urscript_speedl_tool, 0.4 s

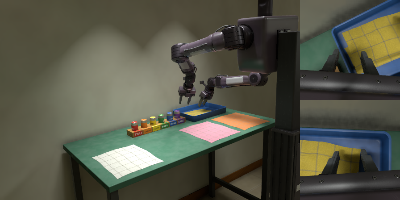R 363 537 2040, -35 86 38, 74 0 68, 47. L 213 475 1883, -17 89 42, 99 14 10, 48. Base. Camera 1412, -1 23 97, 100 6 0

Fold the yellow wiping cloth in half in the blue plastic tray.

speedl(in_tool([-0.006, -0.003, 0.023, 0.00, 0.00, 0.00]), a=5) # right
rq_move(145) # right
speedl(in_tool([0.043, 0.003, 0.103, 0.00, 0.10, -0.44]), a=5) # left
rq_move(143) # left
set_base([0.000, 0.000, 0.000])
